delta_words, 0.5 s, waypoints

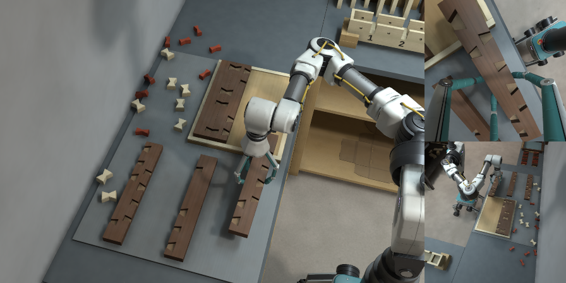R 152 1380 983, -1 100 -1, 25 -1 -97, 59, tips 0 -31 198, 42 25 200, -26 10 198. Base. Camera 2259, 2 78 63, 100 -2 0

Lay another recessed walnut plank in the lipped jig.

R right 6 away 135 tipaway 0 close 15t500507499i477485496m512504498 B500500500
